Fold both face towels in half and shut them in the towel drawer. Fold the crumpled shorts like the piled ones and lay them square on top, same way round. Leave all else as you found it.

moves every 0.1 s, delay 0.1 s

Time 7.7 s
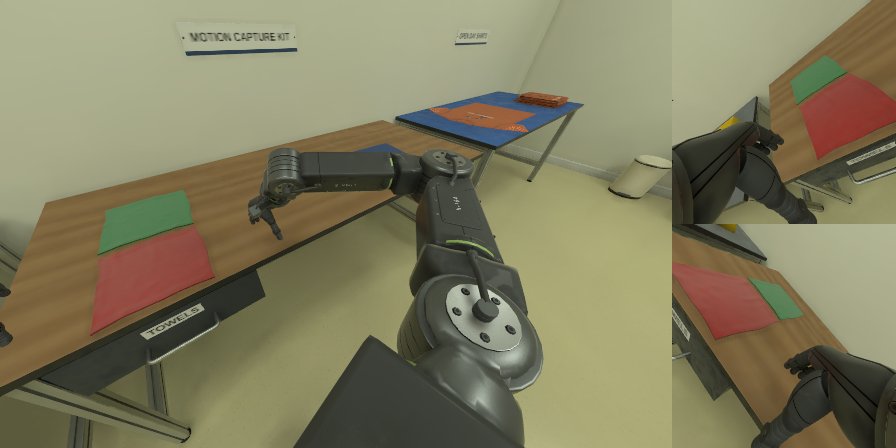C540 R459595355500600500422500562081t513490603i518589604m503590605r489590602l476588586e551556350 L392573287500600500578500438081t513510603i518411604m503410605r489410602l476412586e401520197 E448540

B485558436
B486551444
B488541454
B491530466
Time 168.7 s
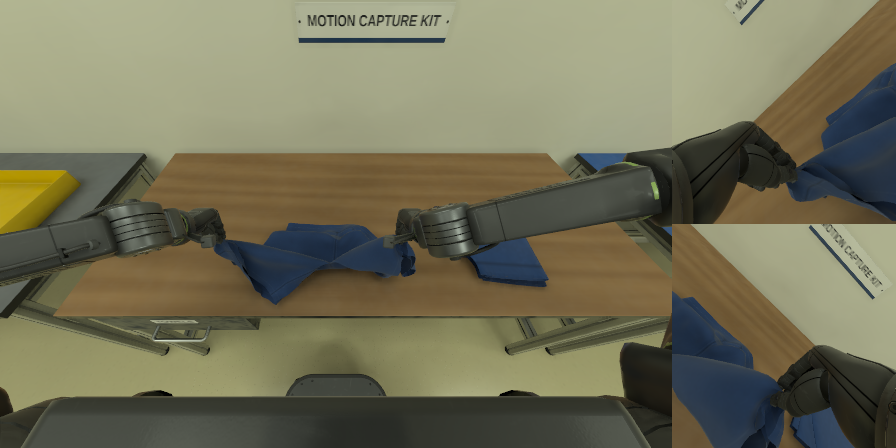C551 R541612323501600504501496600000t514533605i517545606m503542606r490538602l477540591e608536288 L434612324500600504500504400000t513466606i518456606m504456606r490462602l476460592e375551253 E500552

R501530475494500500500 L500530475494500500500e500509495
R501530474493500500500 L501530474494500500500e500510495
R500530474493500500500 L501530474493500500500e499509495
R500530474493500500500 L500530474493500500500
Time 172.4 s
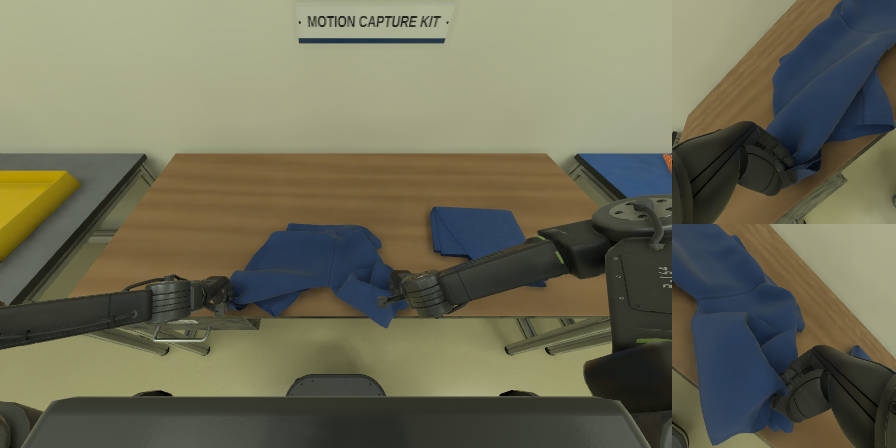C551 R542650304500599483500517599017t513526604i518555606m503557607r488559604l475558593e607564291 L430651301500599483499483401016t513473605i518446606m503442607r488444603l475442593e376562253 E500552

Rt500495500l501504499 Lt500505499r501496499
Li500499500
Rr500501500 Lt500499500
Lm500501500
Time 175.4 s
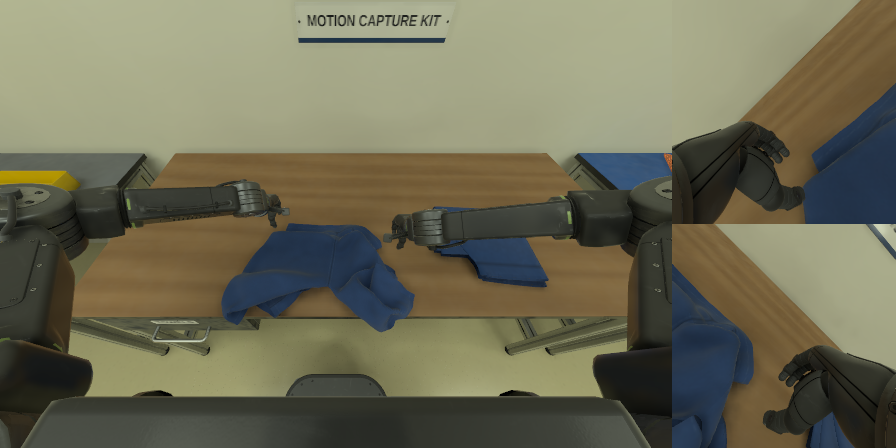C552 R547636341500600499500501600040t512513604i517565605m503566605r490566602l477567592e608555290 L457636360500600499500499400040t513487604i517435605m503435606r490434602l477433591e401561294 E500552

hold
hold
hold
R499500500501503500500t500505500i500495500m500496500r500495500l500494500 L502501501t500495500i500505500m500505500r500505500l500506500
R498500502500506500500 L504502503
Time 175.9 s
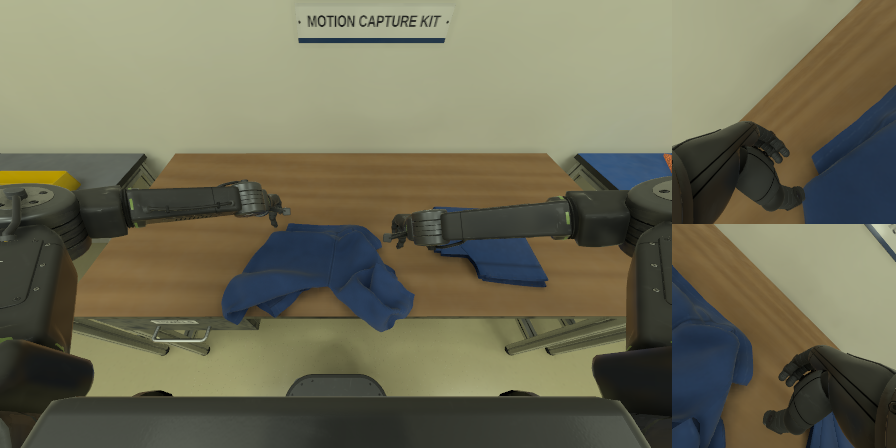C552 R547636341500600500500500600039t512513604i517565605m503566605r490566602l477567592e608555290 L457636361500600500500500400039t513487604i517435605m503435606r490434602l477433591e402561294 E500552

R497500504500509500500t500505500r500495500 L506504506i500505500m500505500r500505500
R496500506500511500500t500501500i500500501 L508505509i500502500m500501500r500503500
R496501507500513500500t501507499i500497500m500499500 L509506510t501490498i500506499m500503499
R495501507501514500500t500501500i500499500m500499501 L509506510t500499500i500501500m500501500
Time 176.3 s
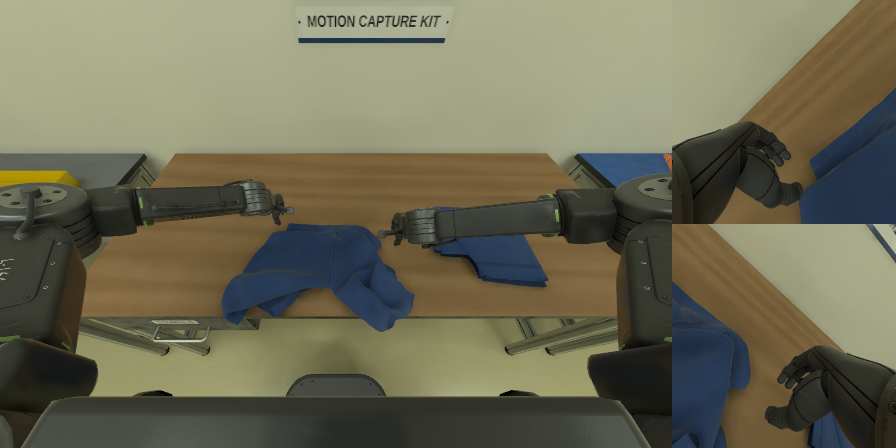C552 R546636343500600500511500599031t513518604i517561606m503562605r490560602l476562592e606556292 L459637363500600499500499400030t513482604i517440605m503440606r490440602l477439591e404562296 E500552

R495502507501514500500t500505499i500496499m500499500 L508507509t500493499i500505499m500503499
R495503507501514500500t501512497i500493498m500496499 L508508509t499503501i500498500m500499500
R495504507500514500500t500498500i500501500m500498500 L507509508m500499500
R495505508500514500500i500502501 L507509508t500504501
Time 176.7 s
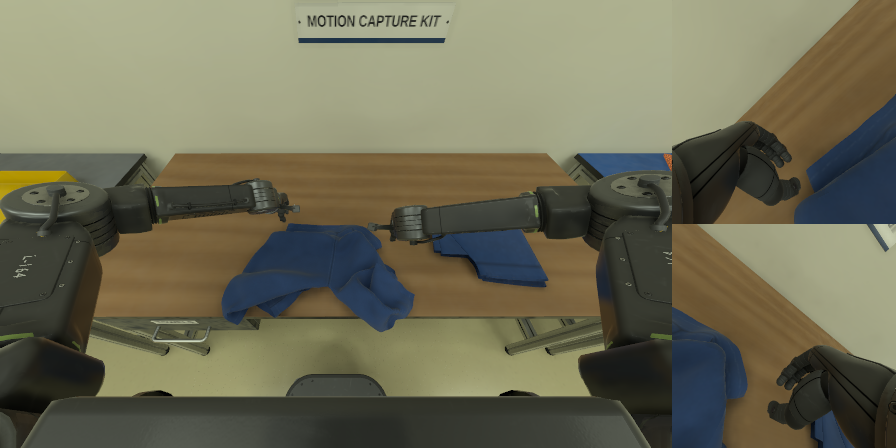C552 R544637346500600500527500596018t513527603i517555604m503559604r490560602l476562592e601558296 L462640366500600499500499400023t513478604i517443605m503441605r490440602l477439591e408564298 E500552

R495505507500514500500t499492502i500504501 L506509507
R495506507500513500500e479501513 L505509506
R496506507500513500500e477496514 L504510505501500499500
R496507507501514500500e474493515 L504510504
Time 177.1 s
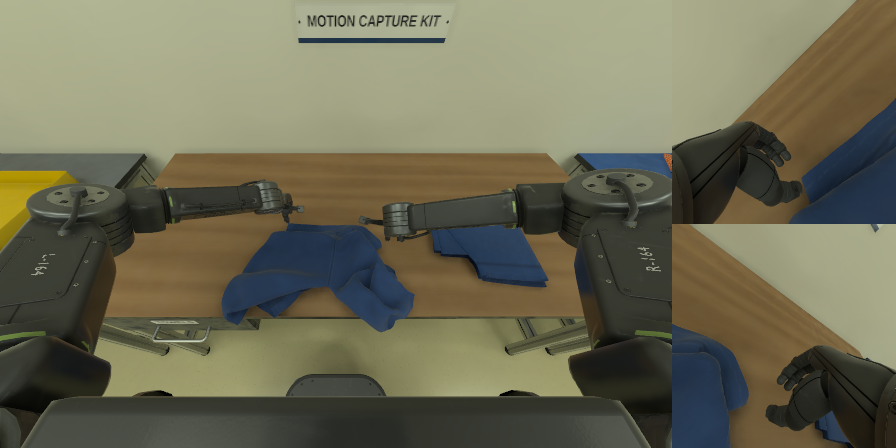C552 R543639348500600500541500591027t513519605i517559605m503559605r490560602l476562592e596560299 L464643369500600499500499400027t513481605i517441605m503441605r490440602l477439591e411567300 E500552

R495507507501514500500e474495514 L503511504
R495507507501514500500e476498512 L503511503
R495508507500514499500e474500512 L502513503
R495508507500514499500e474499511 L502513503
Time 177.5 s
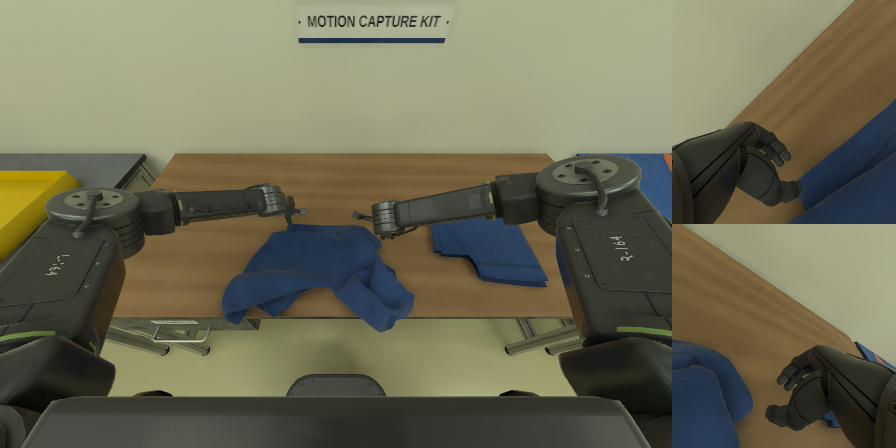C552 R541642351500600500555500583027t513519605i517559605m503559605r490560602l476562592e588558303 L465647371501600500500500400027t513481605i517441605m503441605r490440602l477439591e414569301 E500552

R495510507500514500500e474503510 L502514502
R494512507500514500500e476507508 L501514501
R493517506500514500500e472510508 L501513499
R491521505500513500500e471513507 L501513497
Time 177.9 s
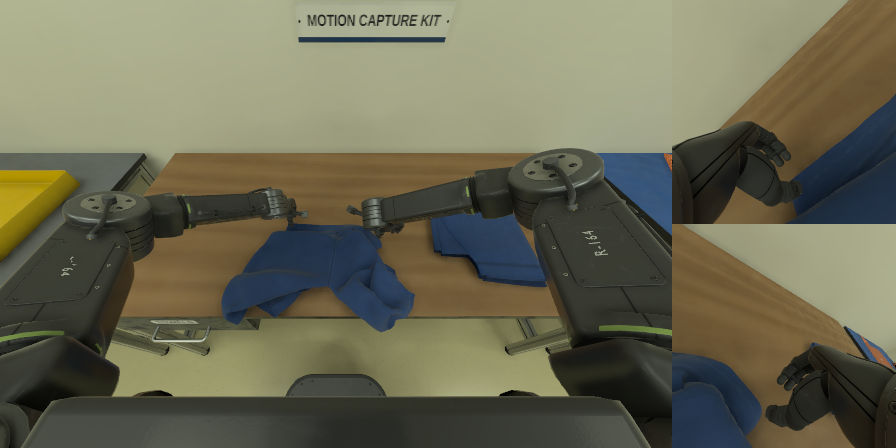C552 R540645354500600500568500573027t513519605i517559605m503559605r490560602l476562592e580558307 L465652372501600500500500400027t513481605i517441605m503441605r490440602l477439591e416572301 E500552

R491524502501511500500e471516506 L500512495
R491525498501508500500 L500511494
R492522496 L500508494
R494517494 L500506495
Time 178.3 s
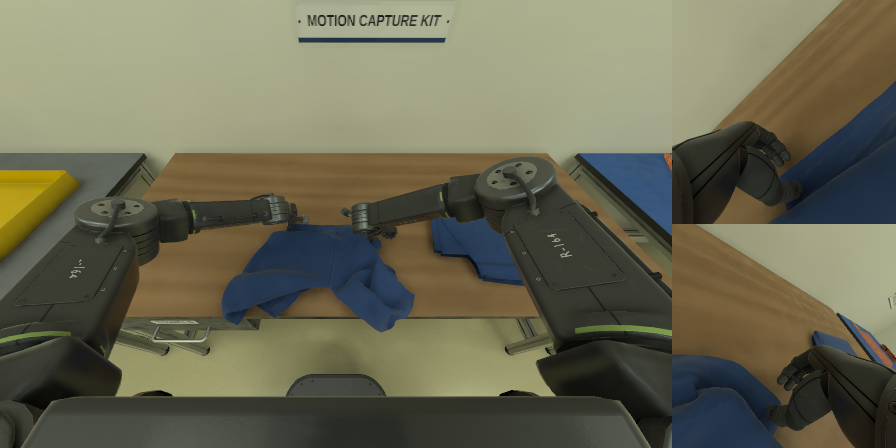C552 R537654355500600500577500564027t513519605i517559605m503559605r490560602l476561592e571563309 L466656370501600500500500400027t513481605i517441605m503441605r490440602l477439591e417574301 E500552

R496511495
R498505497500500500500
hold
hold
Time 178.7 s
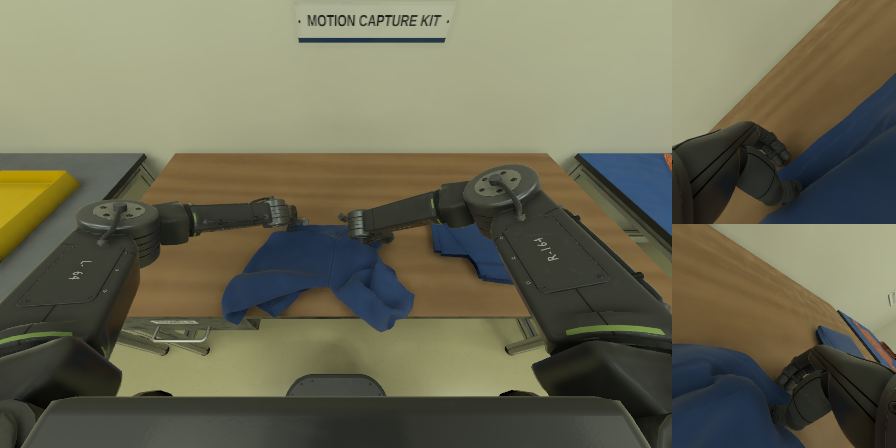C552 R535657354500600500577500564027t513519605i517559605m503559605r490560602l476561592e569566309 L465657370501600500500500400027t513481605i517441605m503441605r490440602l477439591e417575301 E500552

hold
R501500498
L500501499
R501501499 L500502499
R500501499 L501503498
R500502499 L501502499
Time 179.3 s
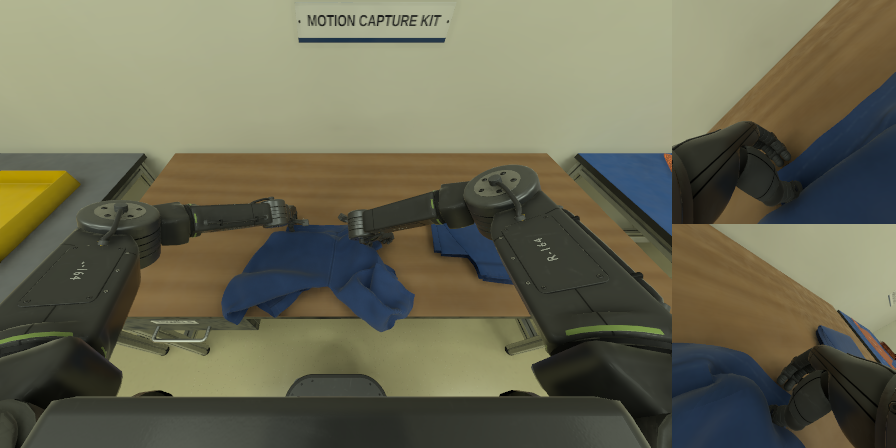C552 R535658354500600500577500564027t513519605i517559605m503559605r490560602l476561592e569567309 L465658370501600500500500400027t513481605i517441605m503441605r490440602l477439591e417576301 E500552

R500502499 L500502499
R501502499 L500502499
R501502499 L500503498
R501502499
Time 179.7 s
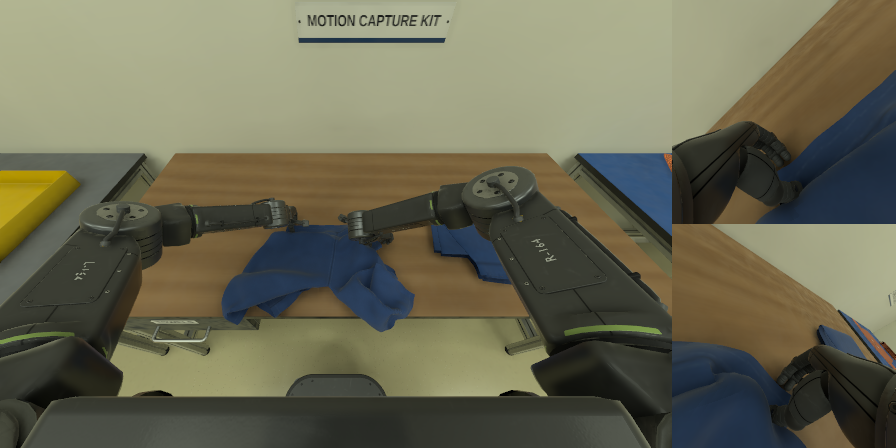C552 R535659354500600500577500564027t513519605i517559605m503559605r490560602l476561592e568567309 L465659370501600500500500400027t513481605i517441605m503441605r490440602l477439591e418576301 E500552

L500501499
R500501499
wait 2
Rt500504500i500498500m500497500r500497500l500497500 Lt500497500i500502500m500502500r500503500l500503500
Rt500506500i500496500m500495500r500495500l500495500 Lt500495500i500504500m500505500r500505500l500505500
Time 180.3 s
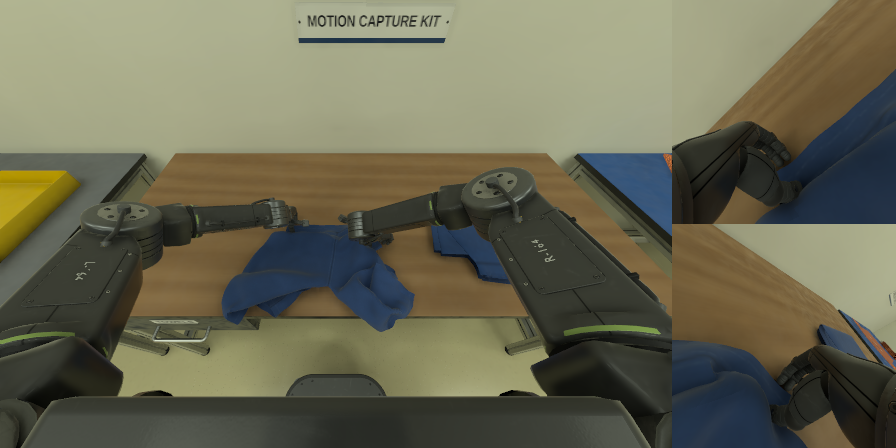C552 R535659354500600500577500564027t513520605i517559605m503559605r490560602l476561592e568568309 L465659370501600500500500400027t513480605i517441605m503441605r490440602l477439591e418577301 E500552

Ri500496500l500495500 Lr500505500l500505500
Rt500505500i500496500m500495500r500495500l501495500 Lt500494500i500504500m500505500r500505500l500505500
R501502500t500505500i500496500m500495500r500495500l501495500 Lt500495500i500504500m500505500r500505500l500505500
Rt500506500i500495500m500495500r500495500l500495500 Lt500494500i500504500m500505500r500505500l500505500
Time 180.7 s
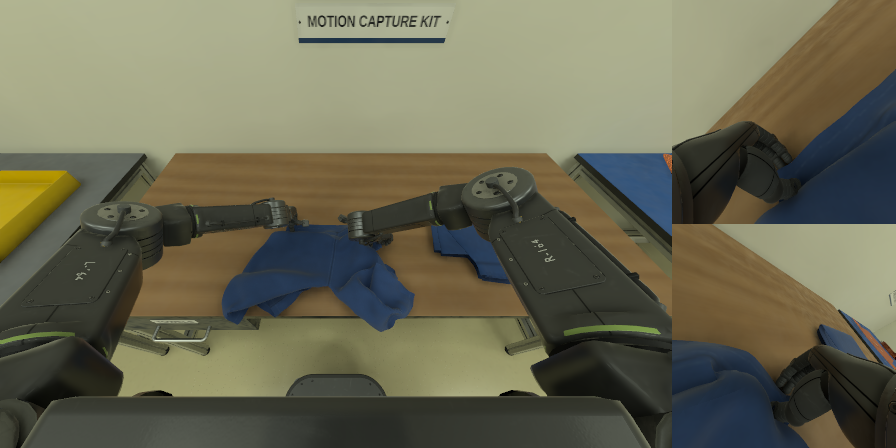C551 R535659354500600500577500564018t512524605i517555605m503554605r490554602l477555592e568568309 L466659370501600500500500400019t513477605i517446605m503446605r490446602l476445591e418577301 E500552

R501501500t500506500i500495500m500495500r500495500l500495500 L500502499t500494499i500504500m500505500r500505500l500505500
Rt500508499i500495500m500494500r500495500l500495500 Lt500493499i500504500m500505500r500505500l501505500
Rt500508499i500495500m500494500r500495500l500495500 Lt500493499i500505500m500505500r500505500l501505500
Rt500508499i500495500m500494500r500494500l500495500 Lt500498500i500505500m500505500r500505500l500505500
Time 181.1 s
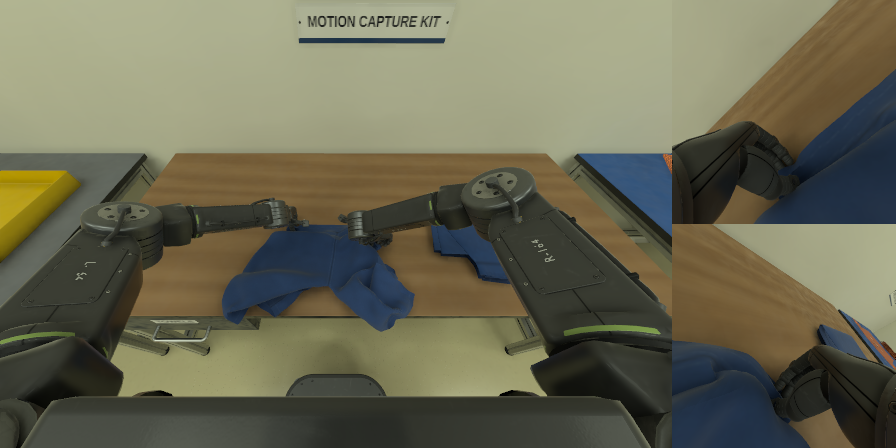C551 R535659354500600500577500564008t512528605i517549605m503548606r490548603l477549592e568568309 L466659370501600500500500400010t512473605i517449605m503452605r489452602l477451592e418577301 E500552

Rt501507499i500494500m500494499r500494500l500495500 Li500506500m500505500r500506500l500505500
Rt501502499i500494499m500494499r500494499l500495500 Li500506500m500506500r500506500l500505500
R501502499i500494499m500494499r500493499l500495500 Li500506499m500506499r500506500l500505500
Ri500494498l500496500 Li500507498m500507499
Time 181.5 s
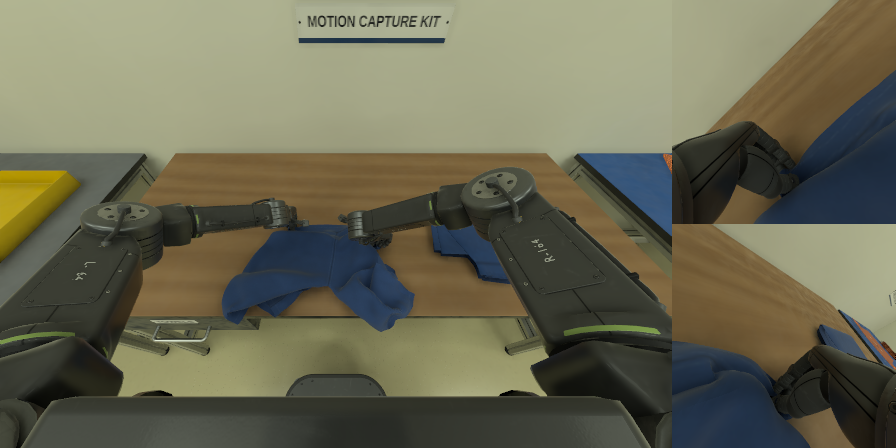C551 R535659354500600500577500564001t512530605i518544606m503542606r490542602l476543592e568568309 L465659370501600500500500400005t512473605i517455606m503456606r489458603l477457592e418577301 E500552

Lt501492498i500505498m500504498
R500501499t502515496i499494498m501496498 L500501499t502480493i499510496m501505497
Rt503527489i498489495m501494496 Lt504469486i498516493m501508495
Rt505535482i498484491m501491494 L500501499t505467483i498518491m501509494
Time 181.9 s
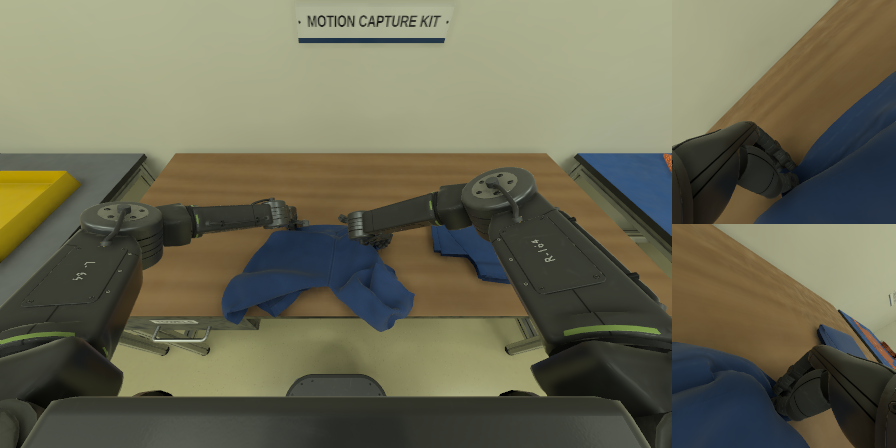C551 R535659354500600500577500564000t512530605i517542605m504541606r490539602l476540592e568568309 L465659370501600500500500400000t512471604i518457605m503460605r489461603l476460592e418577301 E500552

Ri499482491m501490494 L500502499
R501502499 Lt504469484i497519491m502509495
Ri499482491
hold
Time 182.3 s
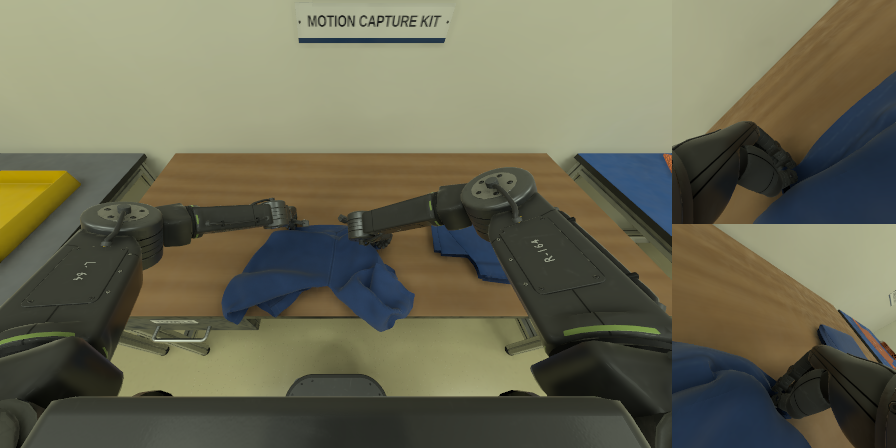C551 R535659354500600500577500564000t512533604i518542605m502540605r490539602l476540592e568568309 L466659370501600500500500400000t513468604i519456606m504459606r489461603l476460592e418577301 E500552

R501501500 L500501499i497520490m501511495
Lt504469484
L500502499
R501502499 Li497521490m501511494
hold
hold
Lt504469483
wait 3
R501499501500498500500 L500498499
R501497502500496500500 L500494499
R501493504500494500500 L499489499
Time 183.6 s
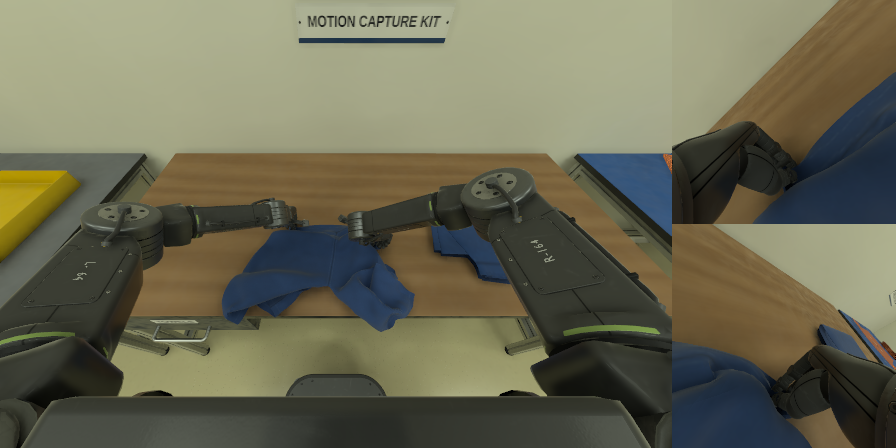C551 R535659354500600500577500564000t513533604i518542606m502540605r490539602l476540592e568568309 L465659370501600500500500400000t513467604i519456606m504459606r489462603l476460592e418577301 E500552

R501489505500492500500 L498483499
R501486505500490500500 L497480499500500501500
R501484505500489500500 L497479499
R501484505500489500500 L497480499
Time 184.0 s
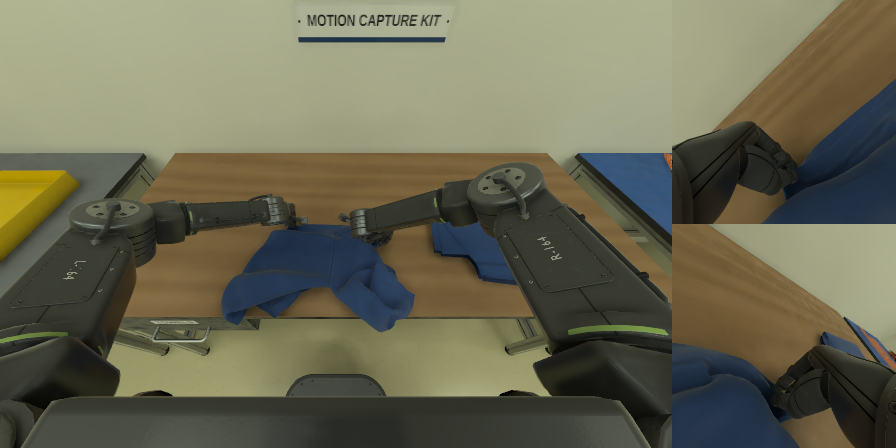C552 R535656355500600500571500570000t513533604i518543606m502540605r490538602l476540592e570565309 L465655370500600500500500400000t513467604i519456606m504459606r489462603l476460592e416574300 E500552

R501484506500490500500 L497480500
R501484506500490500500 L497480500
R501484506500490500500 L497480500e496487501
R501483506500489500500 L497480499
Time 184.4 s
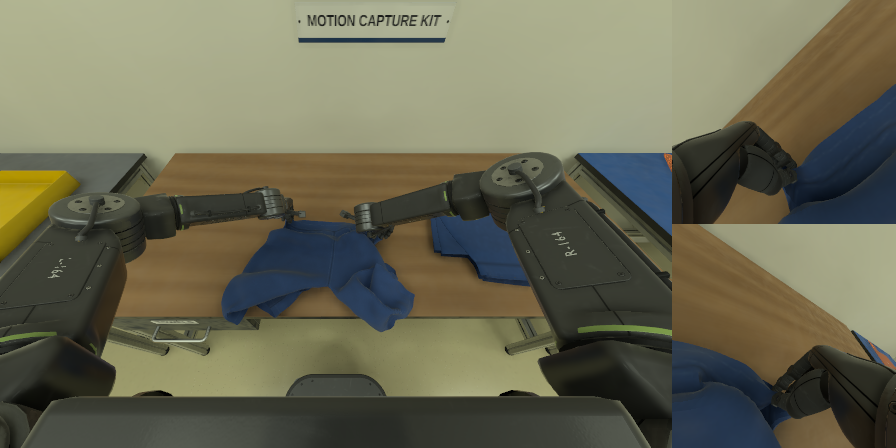C552 R535651357500600500562500578000t513533604i518543606m502540605r490538602l476540592e573561309 L464648370500600500500500400000t513467604i519456606m504459606r489462603l476460592e413571300 E500552

R501483506500489500500 L497480498501501500500
R501482506501489500500 L497480499502500500500
R501482505502490500500e511491497 L496480499503500500500
R500481505502490500500e514496496 L496480499
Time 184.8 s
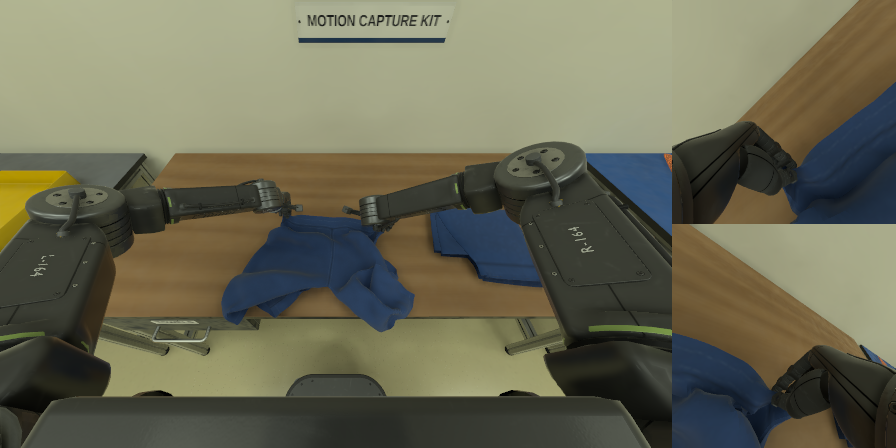C552 R536646360500600500552500585000t512534604i518543606m502540605r490538602l476540592e576556308 L463642370500600501499501400000t513467604i519456606m504459606r489462603l476460592e411567299 E500552

R501481505502490500500e514495496 L497480499502500500500
R501481505503490499500e512494496 L496480499502500500500
R502479506503490499500 L496479499
R501479506503490499500 L496480498502500500500
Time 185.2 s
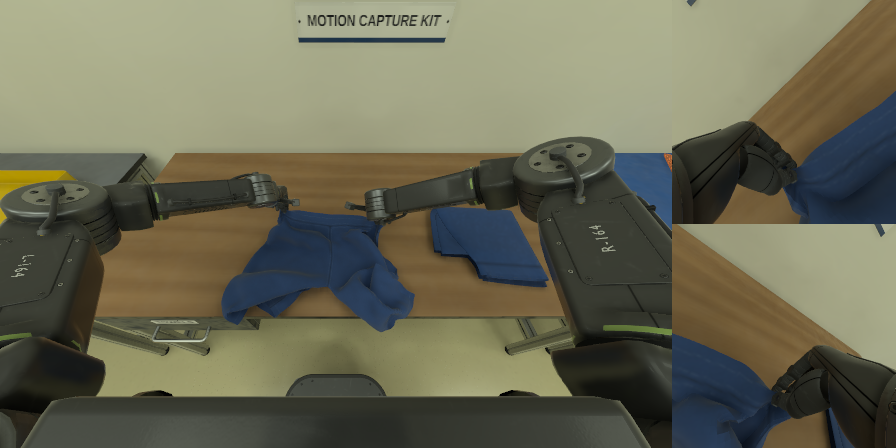C552 R536640362501600503542497591000t512534604i518543606m502540605r490538602l476540592e580554307 L461635370500600504500504400000t513467604i519456606m504459606r489462603l476460592e408564298 E500552

R501479505503490500500 L496481498502500500500
R501478505503490500500 L496480499503500500500
R501478505503490500500 L496480499
R502477506503490499500 L496480499503500500500
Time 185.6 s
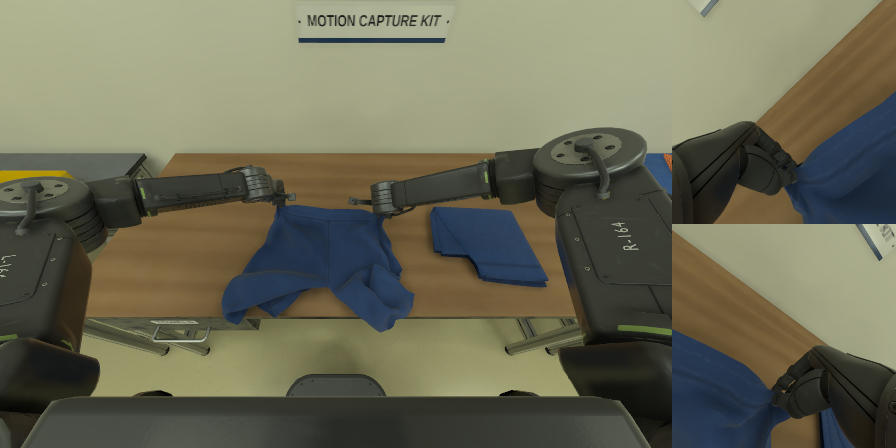C552 R536633364501600506531494595000t512534604i518543606m502540605r490538602l476540592e584550305 L460629370500600506500506400000t513467604i519456606m504459606r489462603l476460592e406561297 E500552

R501477505502490499500 L496480498
R501476505502490499500 L495480498503500500500e496489498
R501476505503490500500 L495480498e495488497
R502476505503489500500 L495480498502500500500
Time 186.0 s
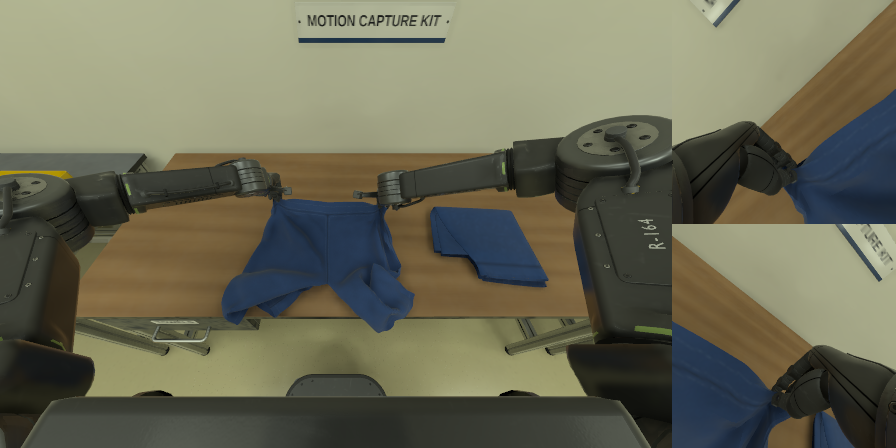C552 R536626366501600509520491598000t512534604i518543606m502540605r490538602l476540592e587545304 L459623370500600509500509400000t513467604i519456606m504459606r489462603l476460592e403558295 E500552

R502476505503489499500 L496481498502500500500
R502476505503490499500 L496481498502500500500
R501478504502492499500 L496483498502500500500
R501481503502493500500 L496486498
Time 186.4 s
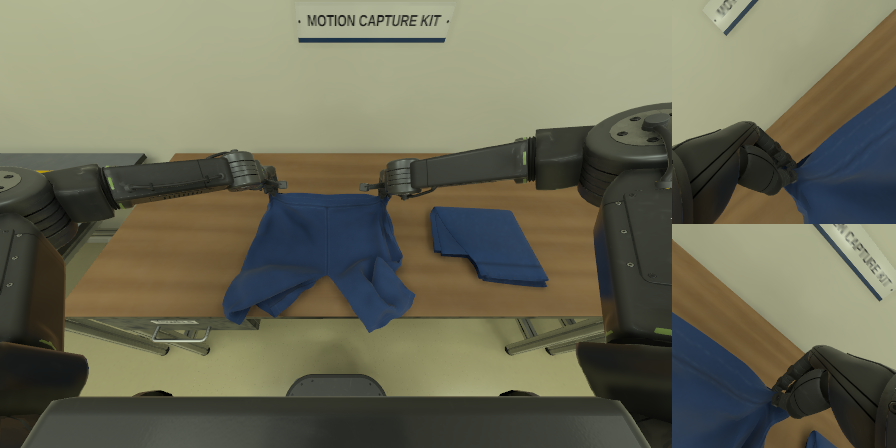C552 R537618369501599512508488599000t512534604i518542606m502540605r490538602l476540592e590541301 L457616370500599512500512401000t513467604i519456606m504459606r489462603l476460592e401555294 E500552

R501486502501495500500 L497489499
R501491501e504500498 L498493499501500501500
hold
hold
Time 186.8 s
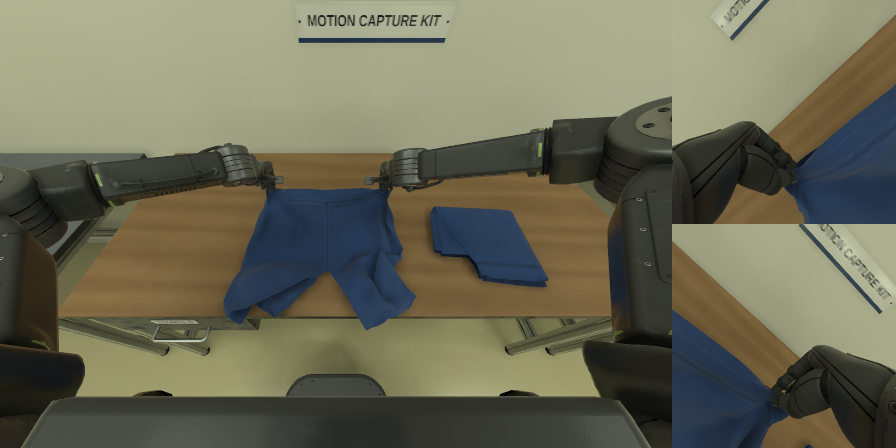C552 R537613370500599514501486599000t512534604i518542606m502540605r490538602l476540592e592538300 L456613370500599513499513401000t513467604i519456606m504459606r489462603l476460592e400553293 E500552

hold
hold
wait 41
R500491500501499500500 L499491500501500500500
R500482500502499500500 L499482500502500500500
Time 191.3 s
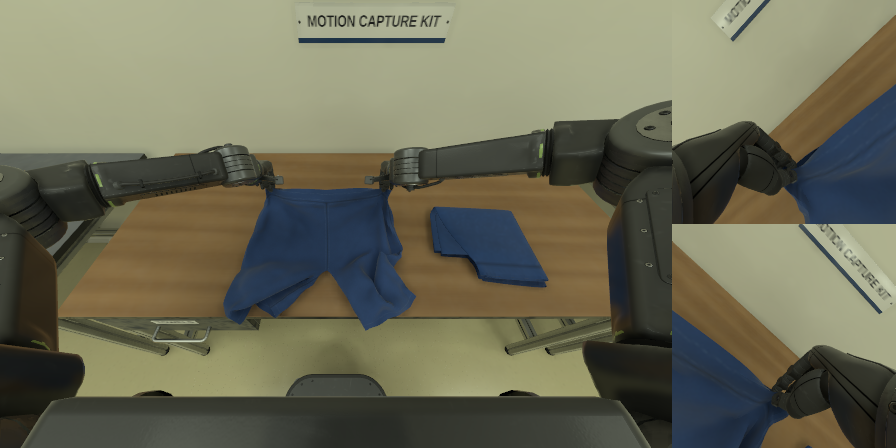C552 R537613370500599514501486599000t512534604i518542606m502540605r490538602l476540592e592539300 L456613370499599513499513401000t513467604i519456606m504459606r489462603l476460592e399553293 E500552

R499470501504499500500 L498470501503500500500
R498462502504500500500 L498462502504500500500
R498457504505500500500 L498457504505500499500
R497456504505500500500 L497456505505500500500e497484496
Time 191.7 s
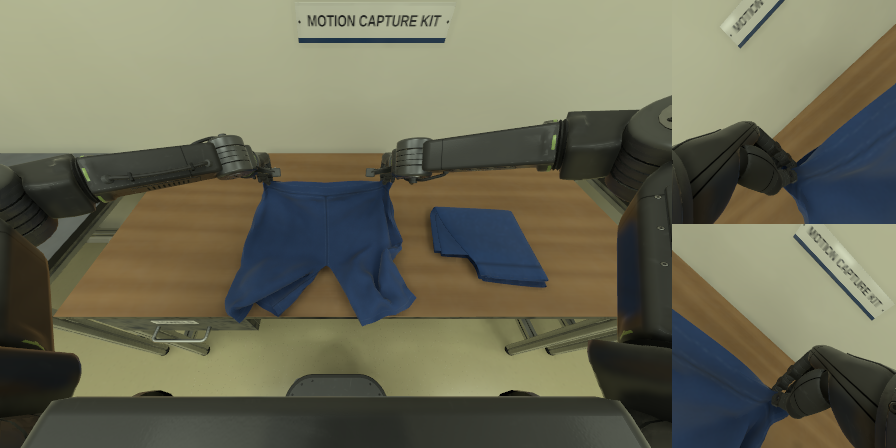C552 R537605371500599517500483599000t512534604i518543606m502540605r490538602l476540592e593536298 L455605371500599516500516401000t513467604i519456606m504459606r489462603l476460592e398551291 E500552

R497456505505500500500 L497455506505500500500e499482497
R497456506505500499500 L497456506505500500500e499483497
R497456507505500499500 L496456507505500500500e500483497
R496456507505500500500 L496457507505500500500
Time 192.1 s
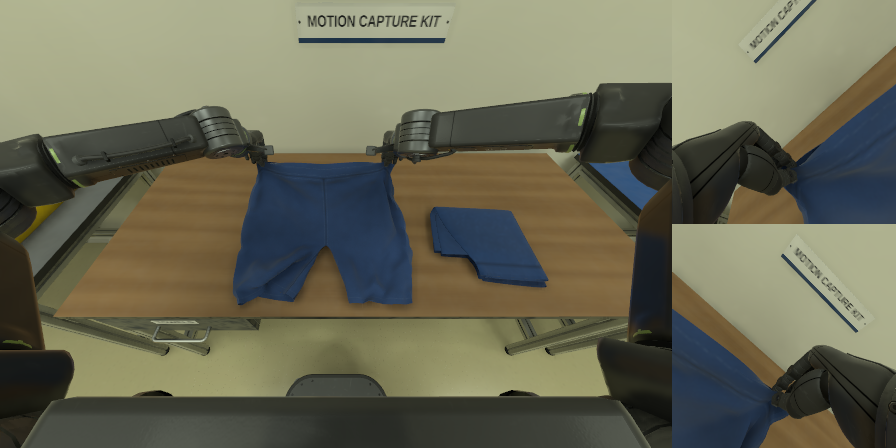C552 R536591373500597522501478597000t512534604i518542606m502540605r490538602l476540592e594530296 L454591373500598522500522402000t513467604i519456606m504459606r489462603l476460592e397545290 E500552

R495456508505500500500 L495457508505500500500
R495457508505499500500 L496457508505500500500
R495457509505499500500e492483497 L496457509505500500500
R496458509505500500500 L496458509505500500500
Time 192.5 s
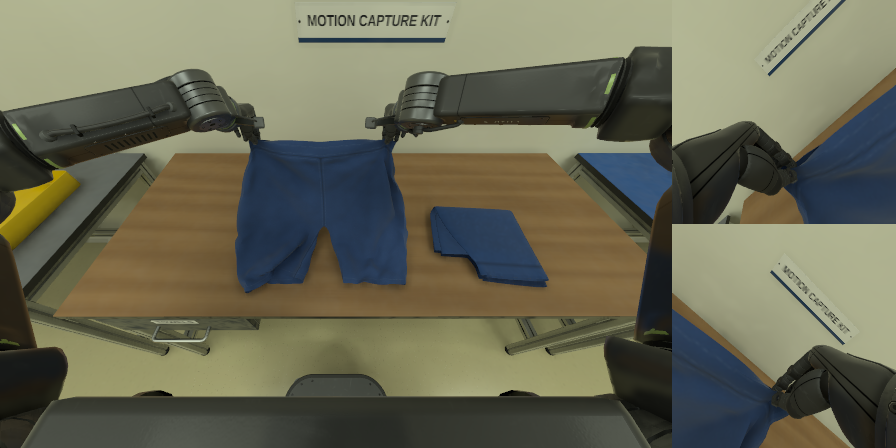C552 R534576376500596528500472596000t512534604i518542606m502540605r490538602l476540592e592524295 L453576376500596527500527404000t513467604i519456606m504459606r489462603l476460592e397540289 E500552

R496458510505500500500 L496457510505500500500
R496459510505500500500 L496458511505500500500
R496458512505500500500 L496458512505500500500
R497458513505500500500t505531483 L496459514505500500500e510486504
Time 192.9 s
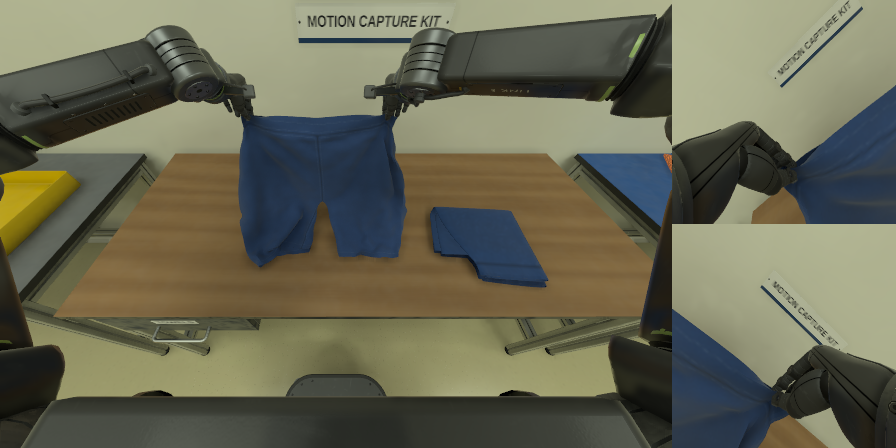C552 R532563380500595532500468595000t512534604i518542606m502540605r490538602l476540592e590519293 L451563380500595532500532405000t513467604i519456606m504459606r489462603l476460592e398536289 E500552

R498459515505500500500 L497459515505500500500e512485505
R498460516506500500500 L498459516506500500500e514484506
R498460518506500500500 L498459517506500500500
R498460519506500500500 L498460518506500500500
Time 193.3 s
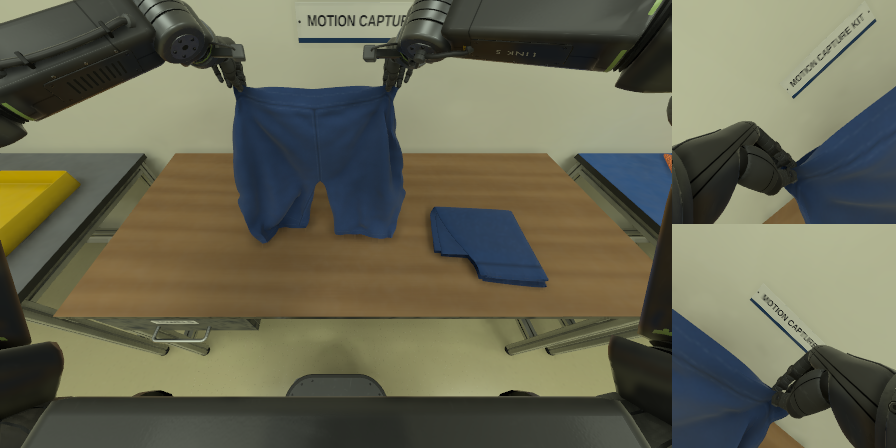C552 R531550386500593537500463593000t512534604i518543606m502540606r490538602l476540592e586516293 L450550386501593537500537407000t513467604i519456606m504459606r489462603l476460592e402531290 E500552

R499460520505500500500 L498460520506500500500
R498461520505500500500 L498462521505500500500
R499463520505500500500 L498464520505500500500
R499467518505500500500 L499467518505500500500
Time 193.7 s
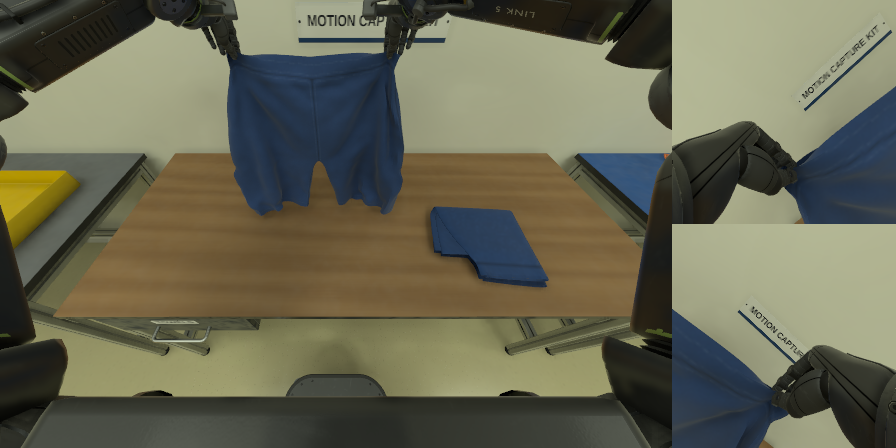C552 R531537393500591542500458591000t512534604i518543606m502540606r490538602l476540592e580514295 L449537393501591542500542409000t513467604i519456606m504459606r489462603l476460592e407528293 E500552

R500473515505500500500 L499473514
R500479511 L500479510503500501500
R500487506 L500486506
hold
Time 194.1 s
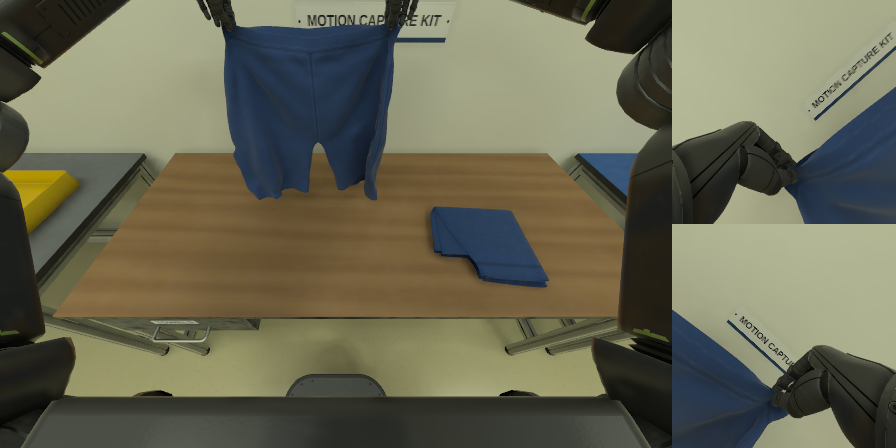C552 R530527399500589546500454589000t512534604i518543606m502540606r490538602l476540592e574513296 L449527399501589546499546411000t513467604i519456606m504459606r489462603l476460592e413525295 E500552

L500497499501499500500
hold
hold
L500499498
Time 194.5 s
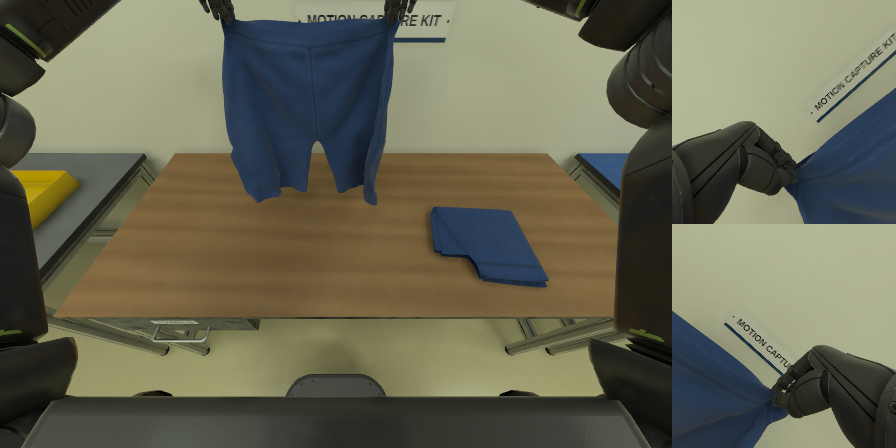C552 R530526400500588547500453588000t512534604i518543606m502540606r490538602l476540592e573513297 L449526400501588547500547412000t513467604i519456606m504459606r489462603l476460592e414524296 E500552

hold
hold
R501498497
hold
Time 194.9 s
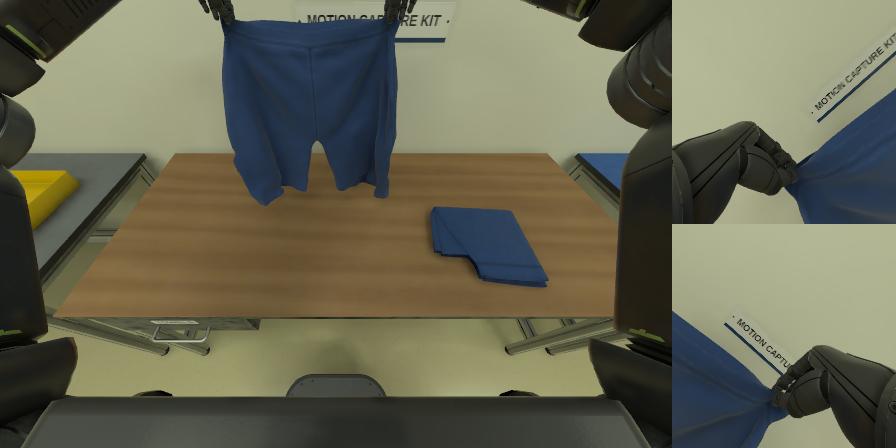C552 R530526400500588547500453588000t512534604i518543606m502540606r490538602l476540592e573513297 L449526400500588547500547412000t513467604i519456606m504459606r489462603l476460592e414524296 E500552

hold
hold
hold
hold
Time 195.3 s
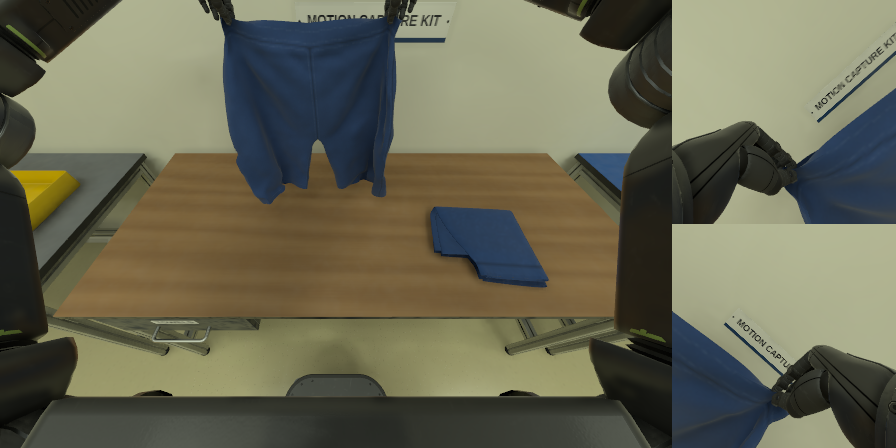C552 R530526400500588547500453588000t512534604i518543606m502540606r490538602l476540592e573513297 L449526400500588547500547412000t513467604i519456606m504459606r489462603l476460592e414524296 E500552

hold
hold
hold
hold
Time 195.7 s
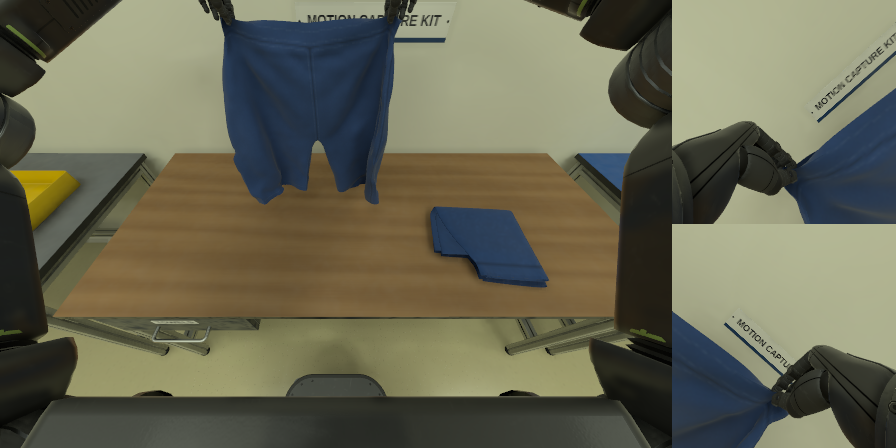C552 R530526400500588547500453588000t512534604i518543606m502540606r490538602l476540592e573513297 L449526400500588547500547412000t513467604i519456606m504459606r489462603l476460592e414524296 E500552

hold
hold
hold
hold
